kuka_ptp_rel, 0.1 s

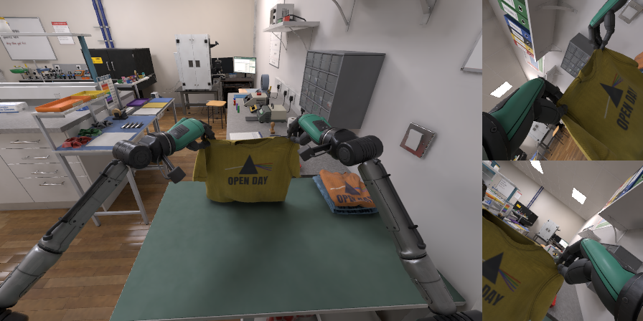R joints 31 24 -9 108 26 -49 6, 630 -192 1204, 68 17 -71, 69 18 70, 0, tips 16 48 121, 22 59 125, 4 56 124, -12 54 122, -27 56 109. L joints 42 30 -30 99 53 -35 -20, 628 66 1196, 68 -32 -66, -40 59 -70, 0, tips 15 -46 121, 21 -57 125, 4 -55 124, -12 -51 121, -28 -54 110. Torso joints 372. Base. Head -3 30. Camera 101 -5 1453, 85 -5 -52, -5 -100 0

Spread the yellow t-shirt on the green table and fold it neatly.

R: PTP_REL {A1 -1.96, A2 0.17, A3 0.41, A4 1.66, A5 -0.45, A6 0.29, A7 0.31}
L: PTP_REL {A1 -1.80, A2 0.74, A3 0.39, A4 1.72, A5 -0.63, A6 0.41, A7 0.50}
